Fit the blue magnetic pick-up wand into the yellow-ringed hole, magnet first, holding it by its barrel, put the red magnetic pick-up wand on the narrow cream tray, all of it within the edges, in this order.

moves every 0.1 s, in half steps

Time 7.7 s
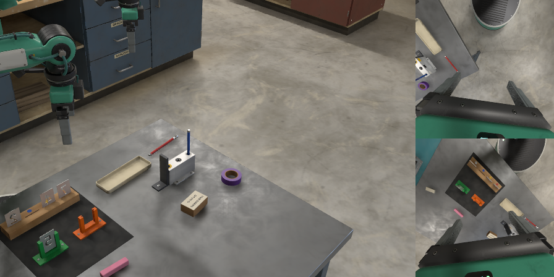C536 R423672495500600501482499598110e339619454 L445676623500600500482500598110e397633703

R496498501500500500460 L497498503
R499508502500486500460
R499522502500464500460
R499534502500446500472 L498498501
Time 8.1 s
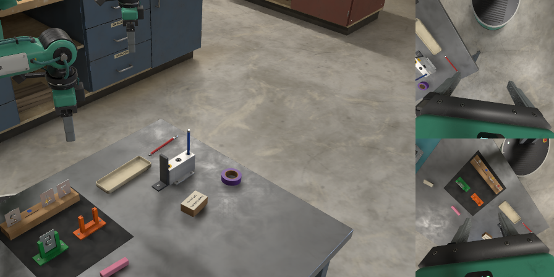C536 R424675495500600501466499594053e340622453 L445676624500600500482500598110e397633703

R499540502500438500500
R497544503500436500500
R497544503500434500500
R497542503498434499500
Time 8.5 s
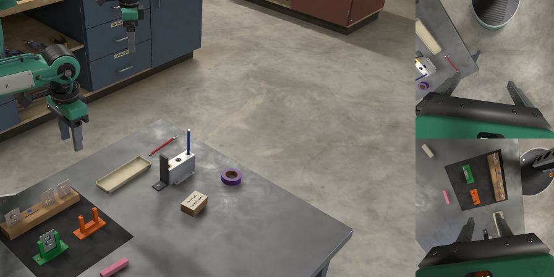C536 R424684495499600501427499568050e342632449 L445676623500600500482500598110e397633702

R499542502498434499500
R499542502500436500500
R499542504500436500500
R502540506500434500500
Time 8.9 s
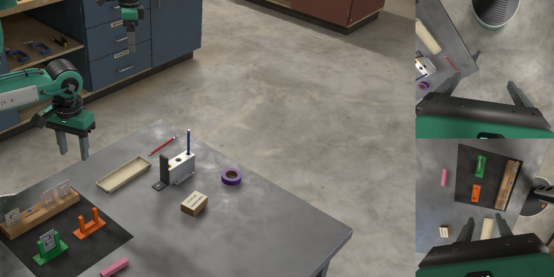C536 R424694495500600501404499527050e344639448 L445676623500600500482500598110e397633702

R504540505500434500500
R504540507500434500500
R507538510499434498500
R510536514499434498500
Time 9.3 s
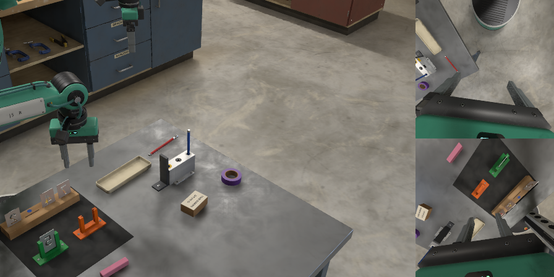C536 R426702497500600501402500479050e347646447 L445676623500600500482500598110e397633702

R515534517498436501500
R520534519498436501500
R525532524500436500500
R536526532500436500500
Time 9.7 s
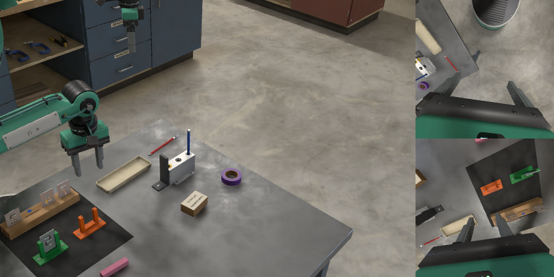C536 R432709501500600500422500437050e355667448 L445676623500600500482500598110e397633702

R550516546500436500500e581614544
R565504561500446500500e595568550
R577486568498460499500e605534556
R580474571499474498500e608512561
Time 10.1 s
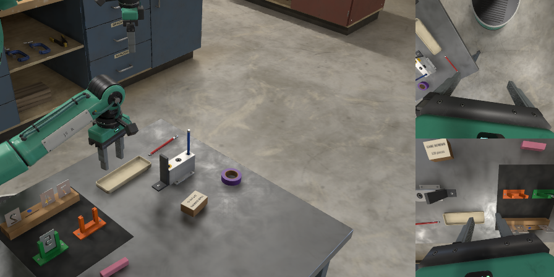C536 R446709513500600500449500414050e374684458 L445676624500600500482500598110e397633702

R583466572499484498500e602490561
R582464571499490498500e596472560
R580464569499492498500e587460559
R580464569500492500500e581450560
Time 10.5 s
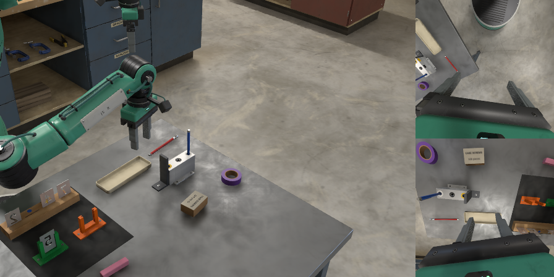C536 R464703527500600500457499410050e394679470 L445676623500600500482500598110e397632702

R581464569502492499500e578442565
R581464569501492498500e571440567
R580466569501492498500e566440573
R579466567499492498500e562452582
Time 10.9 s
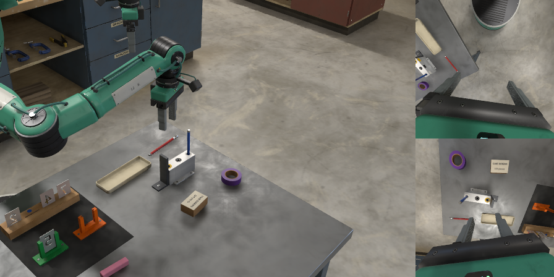C536 R482696542499600500463500407050e409667484 L445676623500600500482500598110e397633702

R576468564499492498500e561466591
R558486552501494498500
R534508534
R516520514
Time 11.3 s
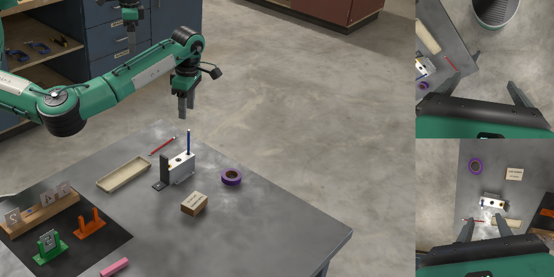C536 R493694551500600500466500406050e418662498 L445676624500600500482500598110e397632702

R503516503
R498508501500500500500
hold
hold
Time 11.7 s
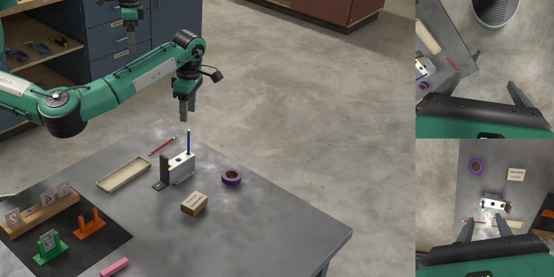C536 R493696551500600500466500406050e419663499 L445676623500600500482500598110e397632702

hold
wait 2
R496498501
hold
R494496502
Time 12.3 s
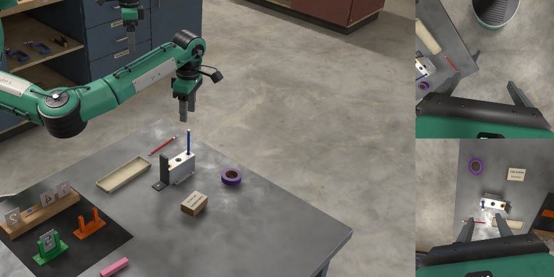C536 R493696551500600500466500406050e419663499 L445676623500600500482500598110e397632702

hold
R495496504
hold
hold
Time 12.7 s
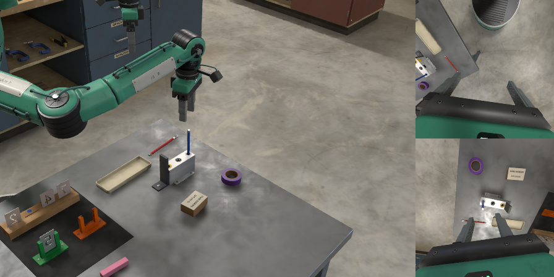C536 R493696551500600500466500406050e419663499 L445676623500600500482500598110e397632702

R499516502500500500478
R501534504500500500472
R504554505
R504562507
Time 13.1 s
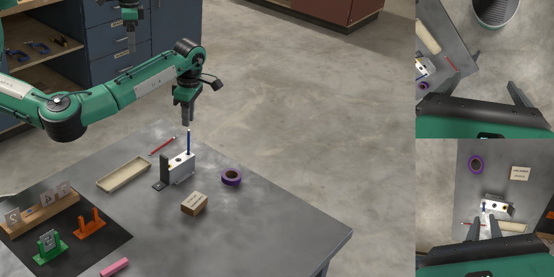C536 R494705552500600500466500406022e419666499 L445676623500600500482500598110e397632702

R502568506
R499560504
R499548502
R496536501
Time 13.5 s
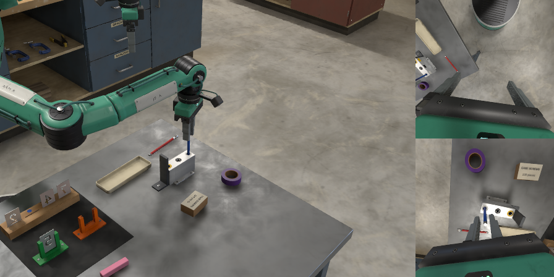C536 R494717552500600500466500406022e418672499 L445676623500600500482500598110e397632702

R496522501e501508504
R496512501e501498502
Re501498504
hold
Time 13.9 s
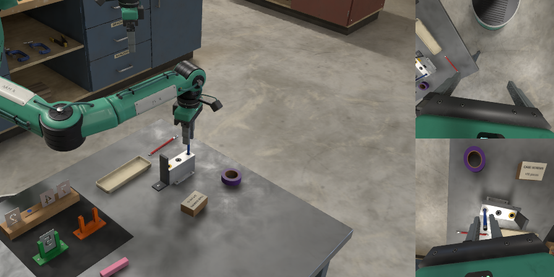C536 R494719552500600500466500406022e418673499 L445676623500600500482500598110e397632702

hold
R498498501500500500478
hold
hold
hold
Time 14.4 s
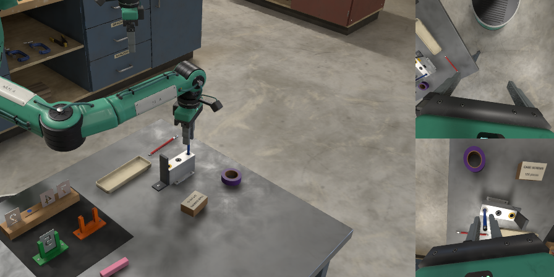C536 R494720552500600500466500406011e418673499 L445676623500600500482500598110e397632702

hold
hold
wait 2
R497480503
R497460503
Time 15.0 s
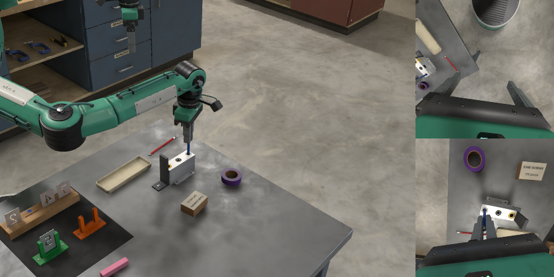C536 R494719552500600500466500406007e418673499 L445676623500600500482500598110e397632702

R497438503
R496428501
R490428493
R478438481
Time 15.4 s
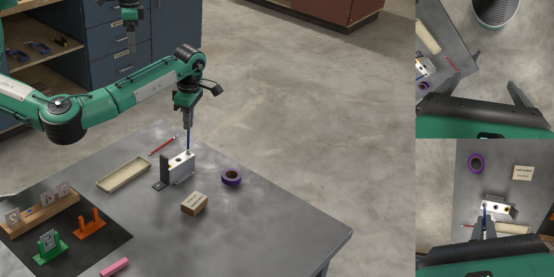C536 R493705552500600500466500406007e418668499 L445676624500600500482500598110e397632702

R462462461
R450484446
R444500441
R448504446e462502444
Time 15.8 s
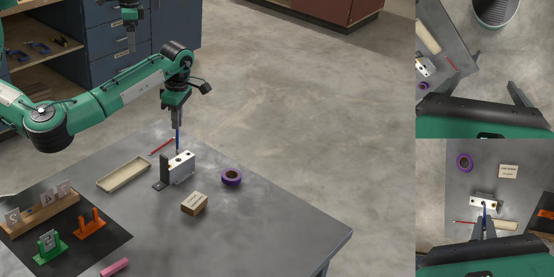C536 R484701541500600500466500406007e411667487 L445676623500600500482500598110e397632702

R464512467
R481518484
R493518498
R498510501
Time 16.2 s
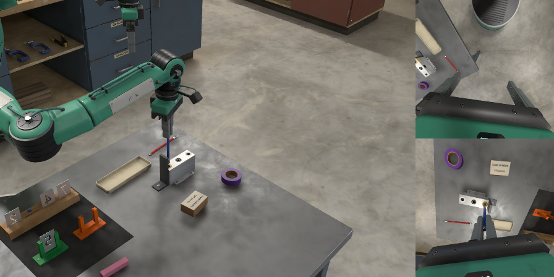C536 R480704536500600500466500406007e407668481 L445676624500600500482500598110e397632702

hold
R496500501
hold
hold
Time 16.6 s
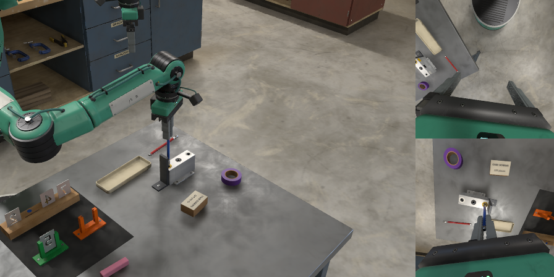C536 R480705536500600500466500406007e407668481 L445676623500600500482500598110e397632702

hold
hold
hold
R499496502
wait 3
R497502503
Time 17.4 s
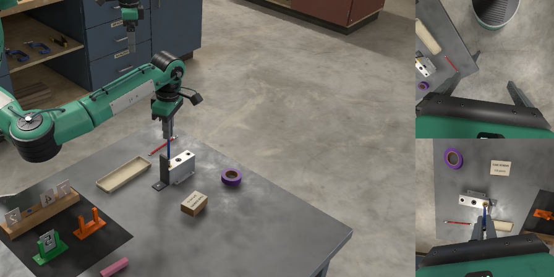C536 R480705537500600500466500406007e407668481 L445676623500600500482500598110e397632702

R496508501
R496514501
R496514501
R498512501
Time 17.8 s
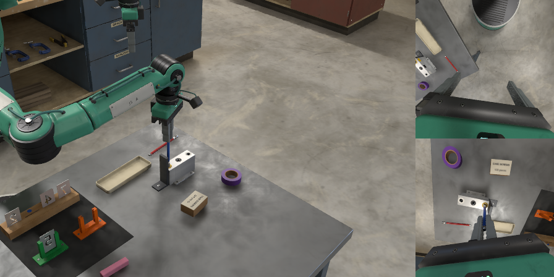C536 R480708536500600500466500406007e407670481 L445676623500600500482500598110e397632702

R498508501
hold
hold
hold
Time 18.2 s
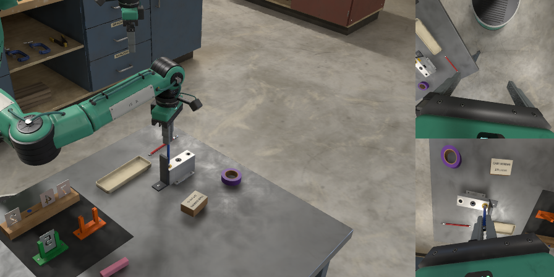C536 R480709536500600500466500406007e406670481 L445676623500600500482500598110e397632702

R499514502
R499532502
R499542502
R498538501
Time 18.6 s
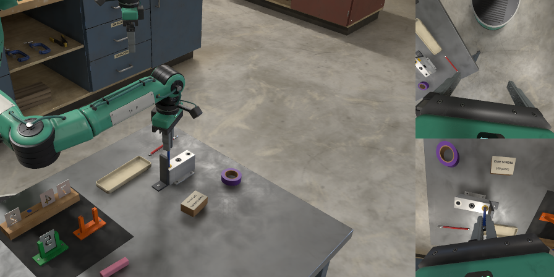C536 R480716536500600500466500406007e406672481 L445676623500600500482500598110e397632702

R496526501
R497514503
hold
hold
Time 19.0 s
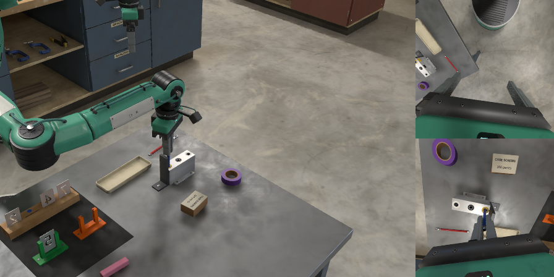C536 R480719537500600500466500406007e406674481 L445676623500600500482500598110e397632702

R498498501
hold
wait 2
R499498502499500498519
hold
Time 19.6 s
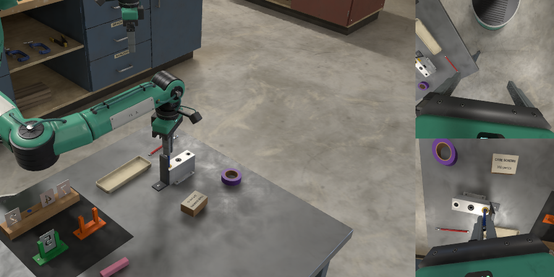C536 R480720536500600500466500406011e406674481 L445676623500600500482500598110e397632702

hold
R496498501
hold
hold
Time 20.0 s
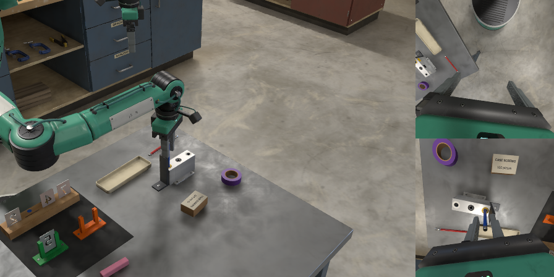C536 R480720536500600500466500406026e406674481 L445676623500600500482500598110e397632702

hold
hold
R498478501
R499456502
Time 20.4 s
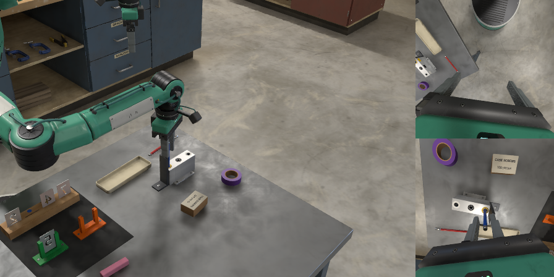C536 R480719536500600500466500406026e406674481 L445676623500600500482500598110e397632702

R497432505500502500500
R495424512500510500510e516470514
R494444529500532500500e518480520
R492476546500552500500e522492527
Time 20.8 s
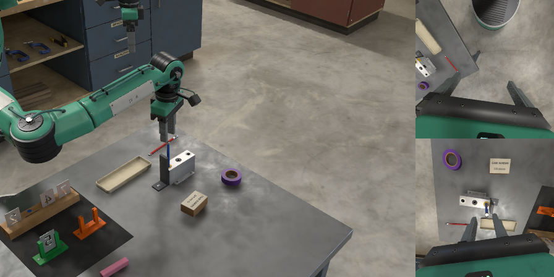C536 R480705539500600500457500410036e408669482 L445676623500600500482500598110e397632702

R490500555500564500500
R491504557500566500500
R489506557500566500500
R488506555499566498500
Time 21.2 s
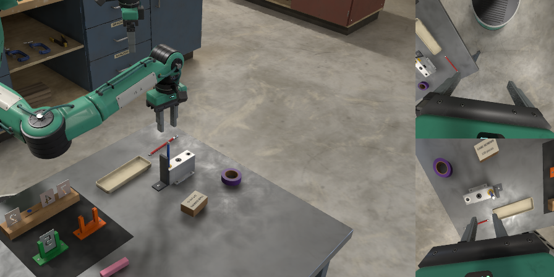C536 R478706550500600500421500439036e412670488 L445676623500600500482500598110e397632702

R490506555499566498500
R491504557500566500500
R491506557500566500500e520504536
R489506557500566500500
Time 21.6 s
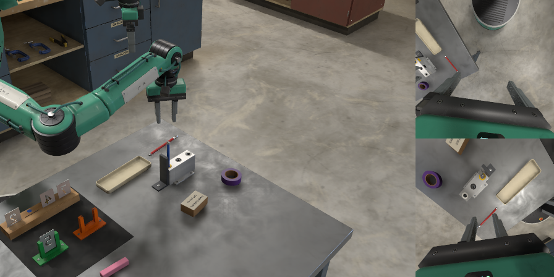C536 R477708561500600500401499483036e415672494 L445676623500600500482500598110e397632702

R489506557499566498500
R488508555499566498500
R490514555500566500500
R490522555502564499500
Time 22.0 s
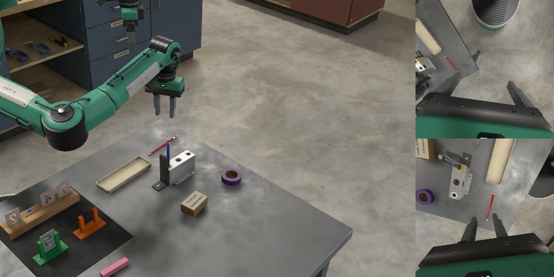C536 R475710573499600500405500530036e419675502 L445676624500600500482500598110e397632702

R491544548501556498500
R492566538499544498500
R493580521500526500500
R496580507e496532507
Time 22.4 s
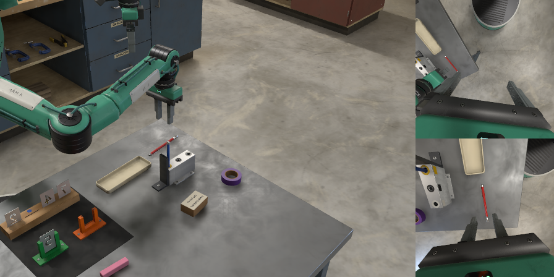C536 R474723581500600500419500559036e420682507 L445676624500600500482500598110e397632702

R498564501
R498542499
R496524501
R496512501
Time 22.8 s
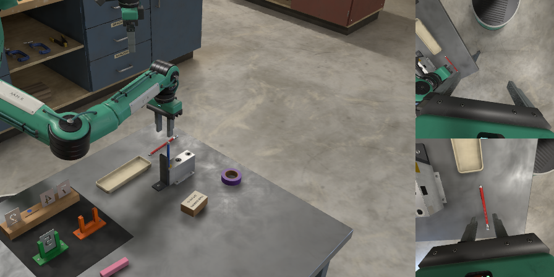C536 R474734581499600500419499559036e419686506 L445676623500600500482500598110e397632702

R499504502
hold
hold
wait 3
R498496499
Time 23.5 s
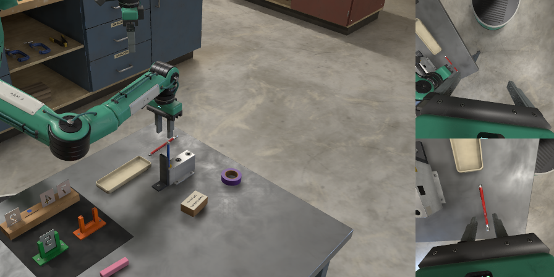C536 R474735581500600500419500559036e418686506 L445676624500600500482500598110e397632702

hold
hold
hold
R498512501500502500492
R496526501
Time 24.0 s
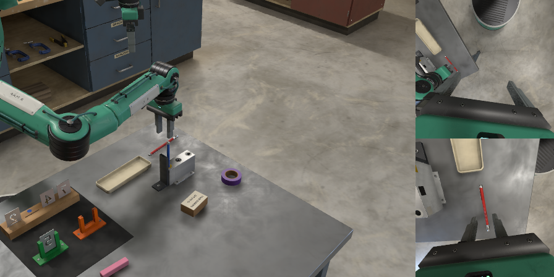C536 R474735581500600500420499560028e418687506 L445676624500600500482500598110e397632702

R496538501498502499500
R496540499498502499500
R496534501
R498524501
